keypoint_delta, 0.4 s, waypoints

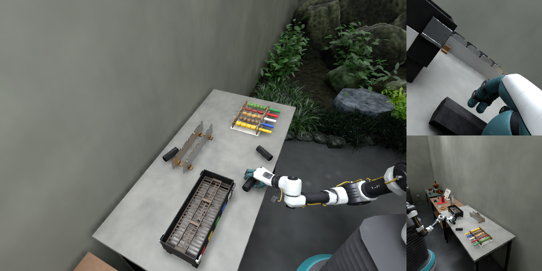R 183 999 678, -38 87 32, -67 -50 55, 49, tips 15 15 124, 24 78 126, 6 79 126, -10 40 66, -22 39 60. Base. Camera 1030, -4 69 72, 100 6 0

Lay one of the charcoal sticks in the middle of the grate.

R501501500495497501502501496t500503500i500498500m500497500r500500501l501500500
